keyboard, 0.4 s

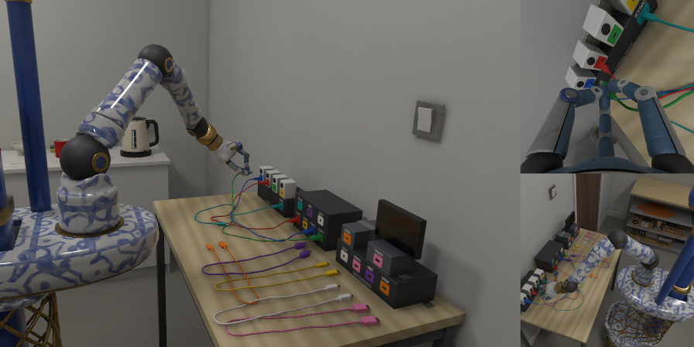R -37 412 1491, 68 68 26, -63 73 -25, 4, tips 0 -5 142, 12 2 145, -12 2 145. Base. Camera 547, 1 27 96, 100 -4 0

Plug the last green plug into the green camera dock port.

> d38 f27 s43 x4
